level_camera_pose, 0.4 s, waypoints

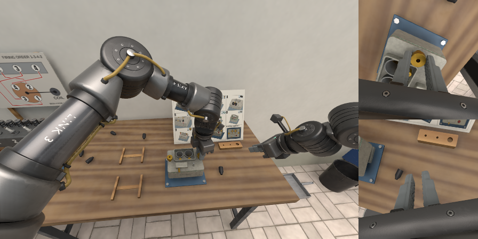R 303 439 351, -28 82 50, 87 0 49, 14. L 92 498 364, 0 100 0, 28 0 -96, 24. Base. Camera 1475, 0 63 77, 100 0 0
R576610338472582550587500549014 L523625341500600500528500404024 B500500500

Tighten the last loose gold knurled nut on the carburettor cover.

L523625341500600500440500420000
